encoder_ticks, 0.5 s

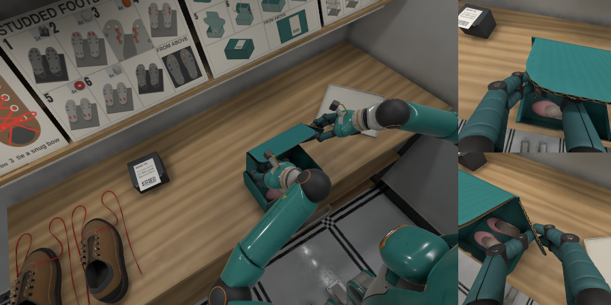R joints 50 47 -30 120 42 -81 122, 536 -131 984, 64 28 -71, 45 -89 6, 0, tips 0 -7 144, 12 4 146, -12 12 147. L joints 62 36 -45 120 24 -103 161, 526 97 984, 71 4 -70, 7 -100 2, 0, tips 0 7 145, 12 -8 147, -12 -6 145. Torso joints 478. Base. Camera 250 319 1636, 49 -23 -84, -55 -83 -10
2622,2581,1707,3411,2529,1131,3433,0,0,-7,144,12,4,146,-12,12,147,2754,2460,1531,3408,2316,874,3884,0,0,7,145,12,-8,147,-12,-6,145,478,0,0,2048

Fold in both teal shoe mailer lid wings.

2646,2416,1595,3438,2184,917,3744,0,0,13,134,12,-12,137,-12,-9,137,2720,2434,1502,3437,2202,865,3905,0,0,-14,133,12,15,136,-12,6,139,477,0,0,2048
